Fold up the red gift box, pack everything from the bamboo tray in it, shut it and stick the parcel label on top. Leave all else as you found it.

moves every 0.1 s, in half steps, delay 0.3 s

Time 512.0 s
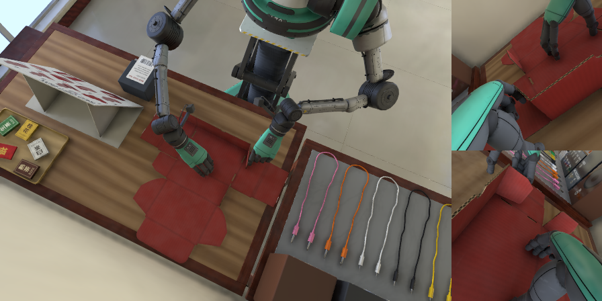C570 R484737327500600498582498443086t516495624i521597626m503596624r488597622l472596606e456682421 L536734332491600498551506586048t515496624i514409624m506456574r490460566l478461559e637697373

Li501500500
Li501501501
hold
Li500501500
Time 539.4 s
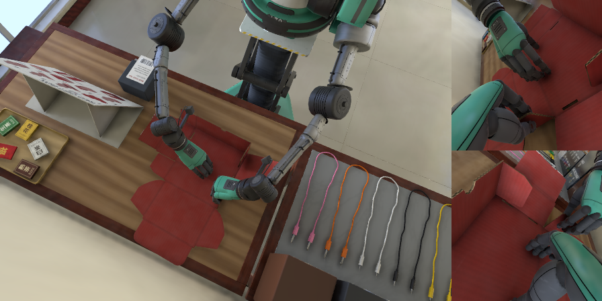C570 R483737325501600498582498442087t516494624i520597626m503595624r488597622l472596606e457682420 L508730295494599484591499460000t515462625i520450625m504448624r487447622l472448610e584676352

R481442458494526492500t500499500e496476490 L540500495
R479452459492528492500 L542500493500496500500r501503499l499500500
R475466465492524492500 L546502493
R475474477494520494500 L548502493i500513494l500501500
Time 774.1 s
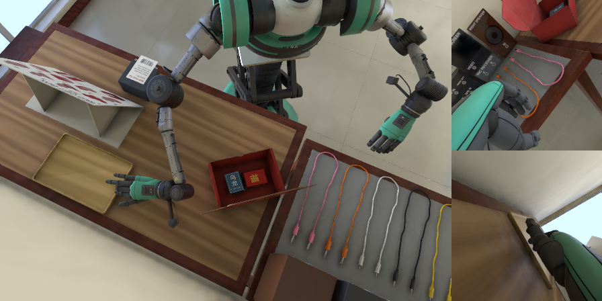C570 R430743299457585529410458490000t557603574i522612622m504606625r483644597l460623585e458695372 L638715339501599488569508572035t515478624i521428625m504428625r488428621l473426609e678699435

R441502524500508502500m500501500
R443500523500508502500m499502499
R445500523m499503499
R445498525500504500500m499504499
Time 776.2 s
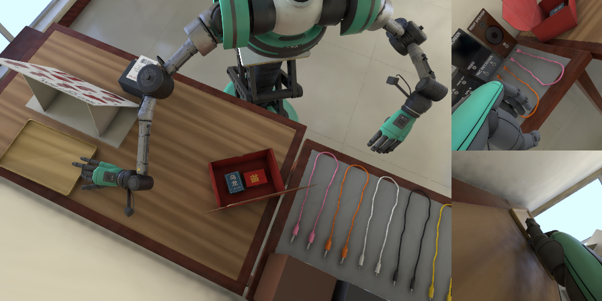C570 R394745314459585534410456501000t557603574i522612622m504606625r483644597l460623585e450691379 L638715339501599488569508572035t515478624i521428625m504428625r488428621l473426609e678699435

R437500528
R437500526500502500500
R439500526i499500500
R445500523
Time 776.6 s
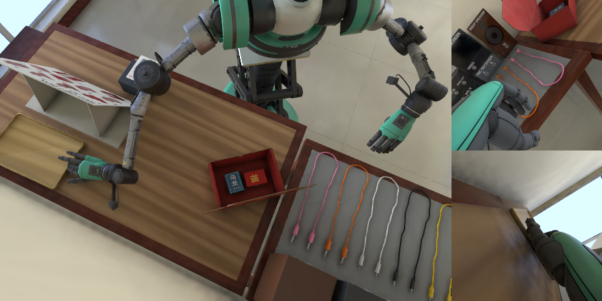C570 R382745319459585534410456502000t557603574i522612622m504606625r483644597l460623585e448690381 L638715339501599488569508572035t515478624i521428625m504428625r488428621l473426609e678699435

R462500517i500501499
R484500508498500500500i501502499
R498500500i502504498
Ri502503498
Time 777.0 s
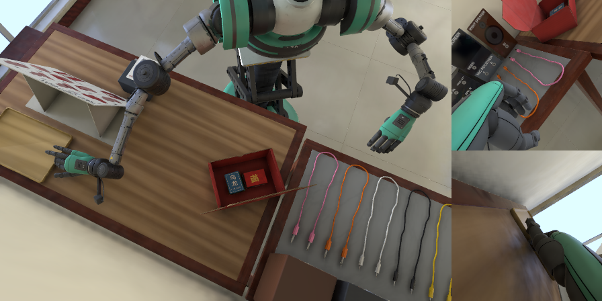C570 R371745324460585535410456502000t557603574i521612622m504606625r483644597l460623585e448689381 L638715339501599488569508572035t515478624i521428625m504428625r488428621l473426609e678699435

Ri501502499
Ri500501500
Rt499501500i503528480m500542483 Lt500504500i500496500m500496500r500496500l500496500
Ri504534474m500546478
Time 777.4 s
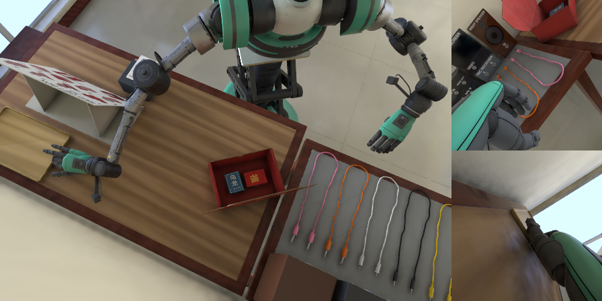C570 R369745325460585534410456503000t557603574i522611622m504606625r483644597l460623585e447689381 L638715339501599488569508572035t515478624i521428625m504428625r488428621l473426609e678699435

Ri504525479m500539476
Rm500512488
Rt501499501i500500499
Ri500499500
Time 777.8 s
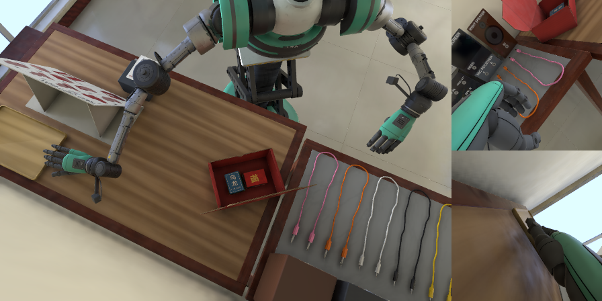C570 R369746325460585534410456503024t556604574i526639602m504647609r483644597l460623585e448689381 L638715339501599488569508572042t515481624i521425625m504425625r488425621l473422610e678699435

Rt499500500i500504495
hold
hold
hold
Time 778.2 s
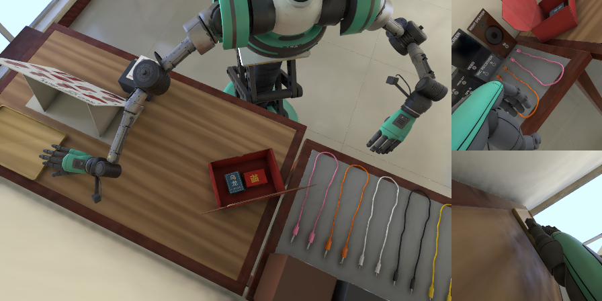C570 R369746325460585534410456503027t557603575i526638603m504653602r483644597l460623585e447689381 L638715339501599488569508572043t515482624i521424625m504424625r488424621l473422609e678699435

hold
Ri500499500
hold
Ri501503496
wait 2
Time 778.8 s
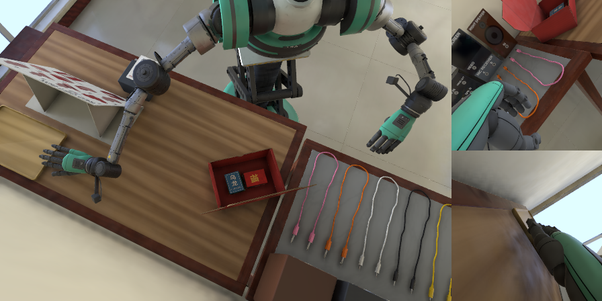C570 R369746325460585534410456503028t555604574i526640601m504653602r483644597l460623585e447689381 L638715339501599488569508572043t515482624i521424625m504424625r488424621l473422609e678699435

hold
hold
Ri500503496
hold
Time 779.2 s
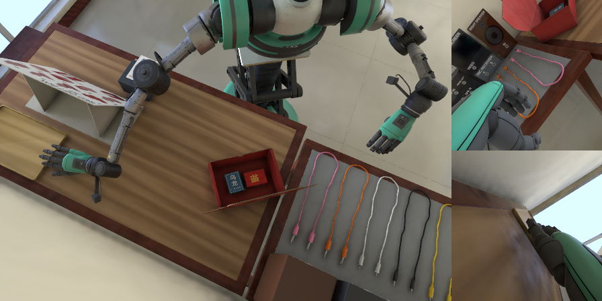C570 R369746325460585534410456503028t555604574i526641601m504653602r483644597l460623585e447689381 L638715339501599488569508572043t515482624i521424625m504424625r488424621l473422609e678699435

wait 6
R522490491498492492500i500499500 L488496492502494506500
R546480483494484486500i500503496 L476490483502488510500
R558472481492478482500 L467488479504486514500
R560472480491476480500 L465488479504486514500
R560472480491476480500 L467490479504486514500
R561472478491478480500 L467488479502486514500
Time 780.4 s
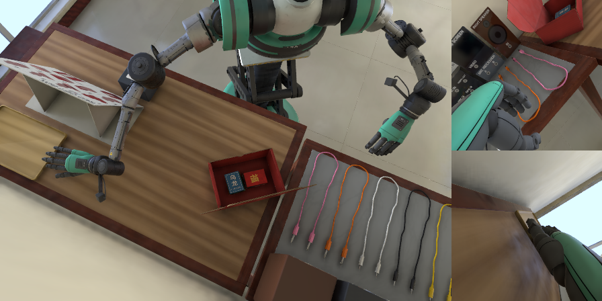C570 R375743322462588529408461498027t555604574i526639602m504653602r483644597l460623585e444686386 L635714337497599489565510575043t515482624i521424625m504424625r488424621l473422609e677700433

R559474478493478480500i500499500 L467488479502486514500
R559472478493478478500i501503496 L467490479504484514500
R557474479491478478500 L467488477504484512500
R559472478491478480500 L467490479502486512500
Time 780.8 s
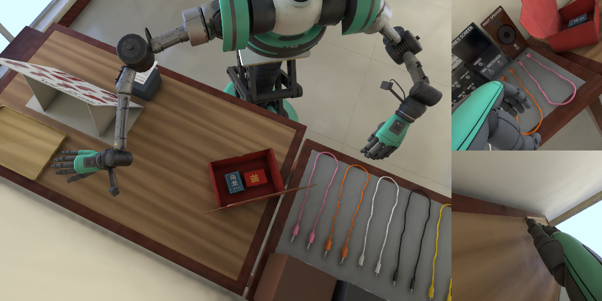C570 R387738318470593519405472484028t555604574i526641601m504653602r483644597l460623585e437676394 L628712332488599492556513582043t515482624i521424625m504424625r488424621l473422609e675702427

R557474479491478480500 L467488479502486514500
R557474479491478480500i500499500 L469490479502486514500
R557474479491478480500i500503496 L469488479504484514500
R557474477491476480500e498470514 L467490479504486514500
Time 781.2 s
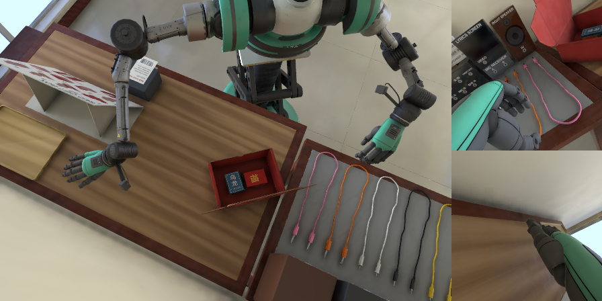C570 R397734314479597511406482472028t555604574i527641601m504653602r483644597l460623585e435666398 L622710329482598493547515587043t515482624i521424625m504424625r488424621l473422609e672705421

R557474477491476480500e498478514 L467488479504486514500
R557474479491478480500 L467490481504486514500
R557472479491478480500 L467486481502484512500
R555476479491478480500i500499500 L467490481502484512500
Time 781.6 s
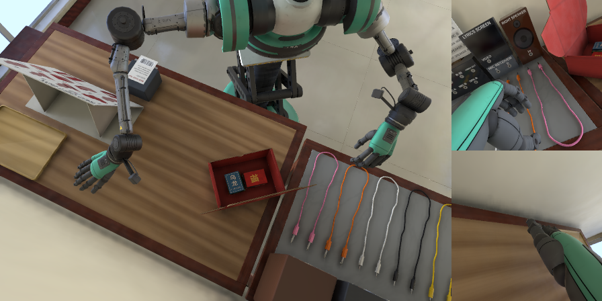C570 R409729309490599503409492458027t555604574i526640601m504653602r483644597l460623585e434658401 L616708324473596493537516592043t515482624i521424625m504424625r488424621l473422609e668707416

R557476477491478480500i500503496 L467490479502486514500
R555474477491478480500 L467490479504486514500
R557474477491478480500 L469490479504486514500
R555474479492478482500 L467490481504484514500
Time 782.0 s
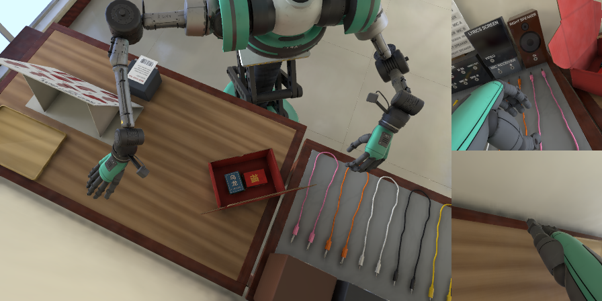C570 R423723304505600496418502443027t555604574i526639602m504653602r483644597l460623585e434654403 L608706320465593493524517596043t515482624i521424625m504424625r488424621l473422609e664709411

R557476479492478482500i500499500 L467490481504484514500
R557476477491476480500i501502497 L467490481502486512500
R557476477491476480500i501503496 L467490479502486512500
R555476477493478480500 L467490479504486514500
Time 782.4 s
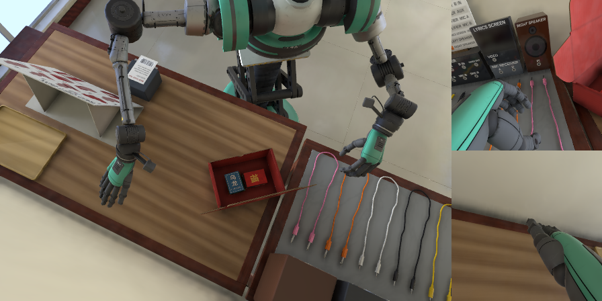C570 R435719299518598492428508431028t555604574i526641600m504653602r483644597l460623585e434653404 L601704315456590491512515598043t515482624i521424625m504424625r488424621l473422609e660711406

R557476477494478482500 L467490481504486514500
R557476477491478480500 L469490481504486514500
R557478477491478480500 L467490481502484514500
R555476477491478480500 L467490481502484514500
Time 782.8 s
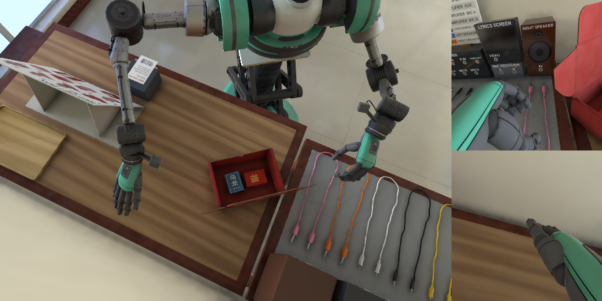C570 R447714295532594492442513420028t555604574i527640601m504653602r483644597l460623585e434655403 L595702311449586489502513599043t515482624i521424625m504424625r488424621l473422609e655712402

R557478477492478482500 L467490481504484512500
R557476477492478482500 L467490479504486512500
R557476475491478480500 L467490481504486514500
R557478475491478480500 L467490481502486514500
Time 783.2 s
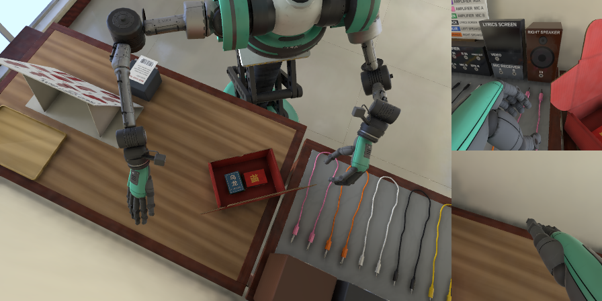C570 R459709290545589493457514411028t555604574i527640601m504653602r483644597l460623585e434659401 L588700307443581486490511599043t515482624i521424625m504424625r488424621l473422609e649714398

R557478475491478480500 L467490481504484514500
R557478477492478482500 L467490481504484514500
R557476477492478482500 L467490481504486514500
R557478477491478480500 L467490481502486512500
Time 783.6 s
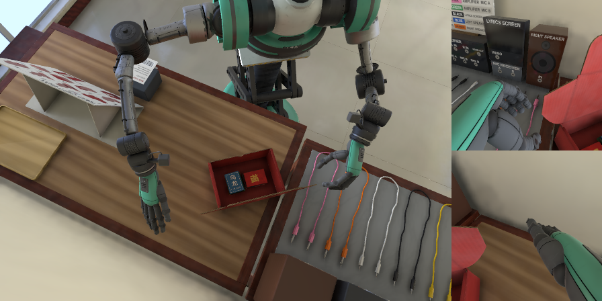C570 R471704285557582496473514405028t555604574i527641601m504653602r483644597l460623585e435666396 L581698303437576482479506598043t515482624i521424625m504424625r488424621l473422609e643714394

R557478475491478480500 L467490481502486512500e480490483
R557478475491478480500i500499500 L467490481504486514500e494482482
R559478474492478482500i500503496 L467490481504486514500e499478480
R555480477492480482500 L470492483504486512500e497480480
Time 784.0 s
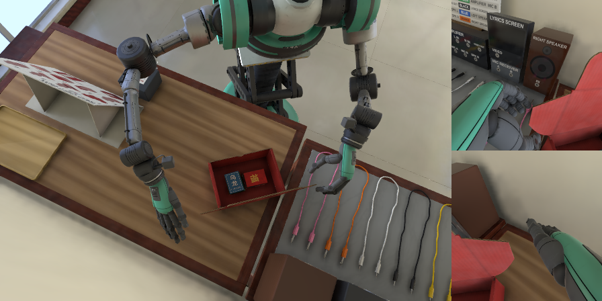C570 R483699281567574501490511401028t555604574i527641601m504653602r483644597l460623585e439674389 L575696298433571477469501595043t515482624i521424625m504424625r488424621l473422609e636715391

R536486483496488488500 L480494489502490508500e498488486
R514492494 Le500494494
R502498500500500500500
L500498502
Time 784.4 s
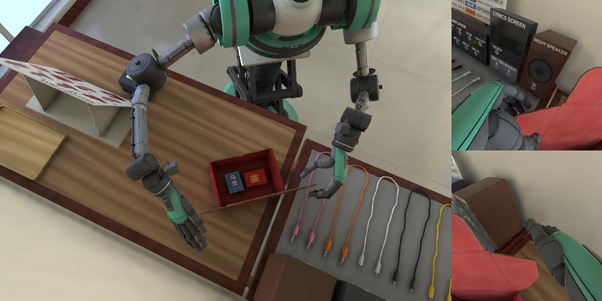C570 R494695276575566508506505400028t555604574i526640601m504653602r483644597l460623585e445681380 L568694294429565473460495592043t515482624i521424625m504424625r488424621l473422609e635711387

Ri500499500
Ri500503496 Lt500495500i500504500m500505500r500505500l500503500
hold
Lt500495500i500504500r500505500l500503500
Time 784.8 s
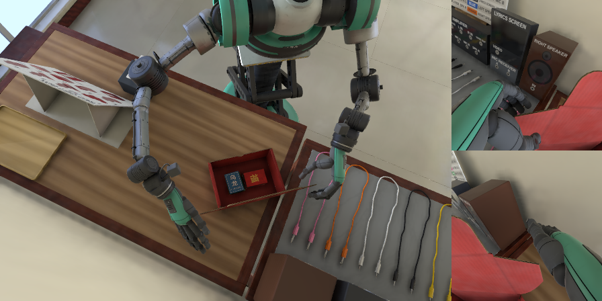C570 R495694276575565508506505400028t555604574i526641601m504653602r483644597l460623585e447682378 L568694294429565472459495591043t515482624i521424625m504424625r488424621l473422609e635710386

Lt500496500i500504500m500505500r500505500l500504500
Ri500499500 Lt500497500i500504500r500505500
Ri501503496 Lt500497500i500504500m500505500r500505500l500504500
Lt500497500i500504500m500505500r500505500l500504500
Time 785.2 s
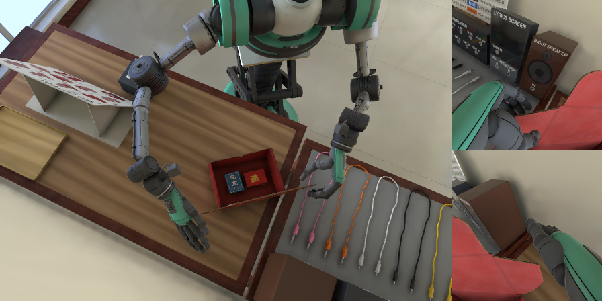C570 R495694276575565508506505400028t555604574i526641601m504653602r483644597l460623585e447682378 L568694294429565472459495591033t515477624i521429625m504429625r488429621l473425609e635710386

Lt500497500i500504500m500505500r500505500l499505500
Lt500497500i500504500m500505500r500505500l499504500
Lt500496500i500504500m500505500r500505500l500505500
Ri500499500 Li500504500m500505500r500505500l500506500
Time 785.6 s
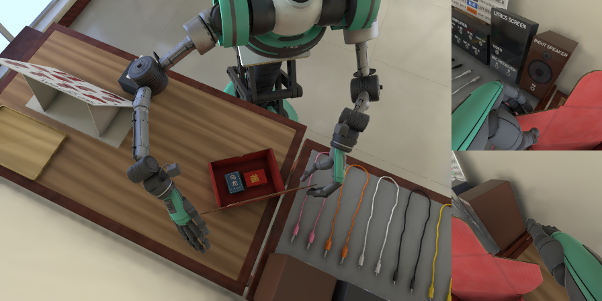C570 R495694276575565508506505400028t555604574i527640601m504653602r483644597l460623585e447682378 L568694294429565472459495591024t515474624i521434625m504435625r488436621l473430609e635710386

Ri500503496 Lt499496500i500504500m500505500r500505500l500506500
Ri500503496 Lt499496500i500505500m500505500r500505500l500506500
Lt500496500i500505500m500505500r500505500l500506500
Lt500496500i500505500m500505500r500500499l500506500
